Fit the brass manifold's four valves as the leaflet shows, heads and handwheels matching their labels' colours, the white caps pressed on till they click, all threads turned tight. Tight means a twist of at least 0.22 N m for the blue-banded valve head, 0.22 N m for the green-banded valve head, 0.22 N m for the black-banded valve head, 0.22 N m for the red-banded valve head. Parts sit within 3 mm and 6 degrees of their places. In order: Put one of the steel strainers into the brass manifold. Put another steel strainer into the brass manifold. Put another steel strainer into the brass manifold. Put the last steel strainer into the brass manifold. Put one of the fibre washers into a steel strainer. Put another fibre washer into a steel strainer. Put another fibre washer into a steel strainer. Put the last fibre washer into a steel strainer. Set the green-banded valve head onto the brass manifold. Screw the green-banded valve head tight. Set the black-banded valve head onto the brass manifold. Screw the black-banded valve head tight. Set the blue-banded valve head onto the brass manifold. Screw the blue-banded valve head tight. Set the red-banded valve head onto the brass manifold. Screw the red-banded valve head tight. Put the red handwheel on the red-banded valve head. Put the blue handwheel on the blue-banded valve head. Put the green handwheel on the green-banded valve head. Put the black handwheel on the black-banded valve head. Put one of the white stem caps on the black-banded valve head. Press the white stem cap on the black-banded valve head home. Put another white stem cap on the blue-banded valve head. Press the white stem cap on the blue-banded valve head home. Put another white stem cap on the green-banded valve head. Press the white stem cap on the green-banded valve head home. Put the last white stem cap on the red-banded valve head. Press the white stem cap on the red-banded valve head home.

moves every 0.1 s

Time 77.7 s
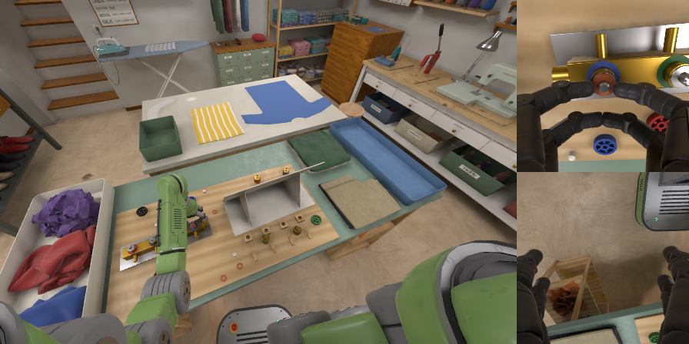C550 R620667263500600500401500490126t518426647i518574647m482574647r482426647e547622248 L427690342500600499405500470017t518517631i518484631m482494630r482506630e442639268

hold
Lt500497498i500505498m500503498r500497498
Lt500499499i500502499m500501499r500499499
Lt500501500i500499500m500499500r500501500
Lt500502500i500498500m500499500r500501500
Lt500502500i500497500m500498500r500502500
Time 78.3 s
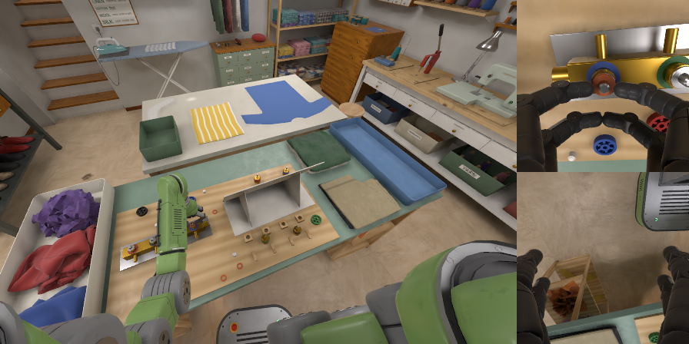C550 R620667263500600500401500490126t518426647i518574647m482574647r482426647e547622248 L427690342500600500405500470019t518518631i518483631m482493630r482508630e442639268

Lt500504500i500496500m500495500r500505500
Lt500508501i500491500m500486500r500515500
Lt500507500i500491500m500485500r500515500
Lt500503500i500495500
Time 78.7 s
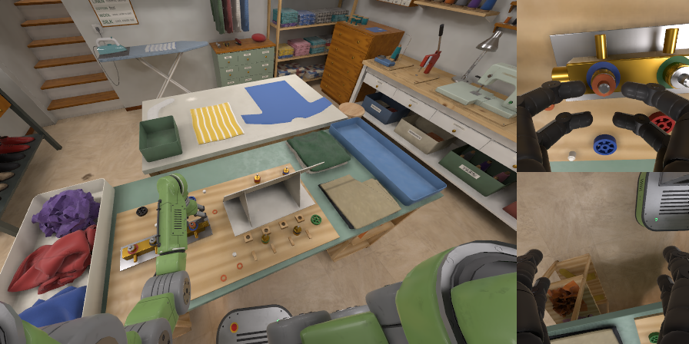C550 R620667263500600500401500490126t518426647i518574647m482574647r482426647e547622249 L427690342500600500405500470035t518526631i518474631m482480630r482521630e442639268

Li500499500m500494501
Lt500499500i500502500
hold
Lm500499500
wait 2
